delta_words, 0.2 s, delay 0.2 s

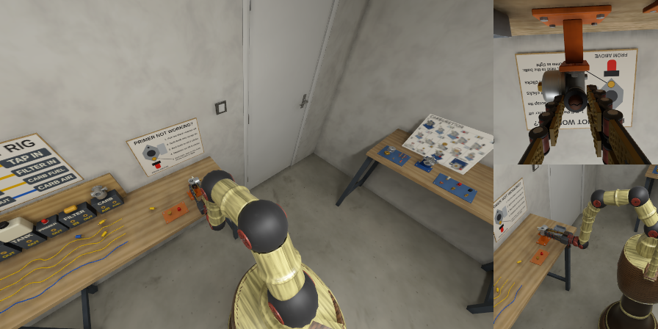R -312 864 648, -59 -1 81, -81 0 -59, 30. Base. Camera 1841, 0 71 70, 100 0 0

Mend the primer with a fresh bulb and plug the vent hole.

R right 8 up 1 near 11 tipaway 0 close 15 B500500500
